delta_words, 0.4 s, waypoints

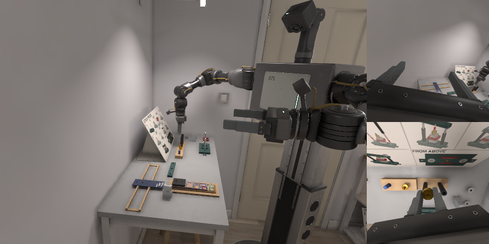R -6 466 1311, 0 100 0, -15 0 99, 25. L 132 122 458, -90 7 42, 42 -1 91, 110. Base. Camera 593, 1 29 96, 100 -5 0

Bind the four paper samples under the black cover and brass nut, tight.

R up 1 near 87 ccw 26 close 11 L right 0 B500500500
